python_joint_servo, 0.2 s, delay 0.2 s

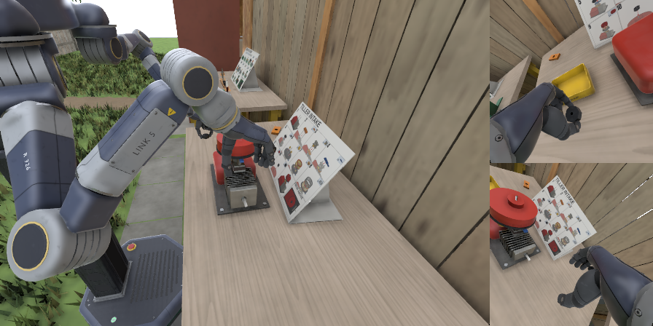R joints 66 55 -52 108 63 -94 -6, 466 -289 325, 0 0 -100, 91 43 0, 68, tips 15 5 124, 21 88 125, 4 88 125, -13 89 121, -28 91 109. L joints 75 84 -138 110 10 -43 101, 399 335 95, 0 0 -100, -96 -27 0, 16, tips 15 -25 124, 15 -69 125, 7 -45 62, -10 -42 57, -22 -41 51. Torso joints 632. Base. Camera 380 -688 606, 18 81 -56, 98 -21 1
right.servo_j([1.150, 0.957, -0.913, 1.880, 1.101, -1.639, -0.100])
right.gripper.move(0.068)
right.move_thumb(0.015, 0.005, 0.124)
right.move_index(0.021, 0.088, 0.125)
right.move_middle(0.004, 0.088, 0.125)
right.move_ring(-0.013, 0.089, 0.121)
right.move_little(-0.028, 0.091, 0.109)
left.servo_j([1.316, 1.460, -2.415, 1.917, 0.170, -0.753, 1.767])
left.gripper.move(0.016)
left.move_thumb(0.015, -0.025, 0.124)
left.move_index(0.015, -0.069, 0.125)
left.move_middle(0.007, -0.045, 0.062)
left.move_ring(-0.010, -0.042, 0.057)
left.move_little(-0.022, -0.041, 0.051)
torso.move(0.632)
base.move(0.000, 0.000, 0.000)

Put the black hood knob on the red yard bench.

right.servo_j([1.149, 0.957, -0.913, 1.878, 1.101, -1.639, -0.101])
right.move_index(0.021, 0.087, 0.125)
left.servo_j([1.480, 1.344, -2.467, 1.698, 0.024, -0.450, 1.592])
left.gripper.move(0.001)
left.move_thumb(0.016, -0.041, 0.120)
left.move_index(0.017, -0.053, 0.121)
left.move_little(-0.021, -0.041, 0.051)
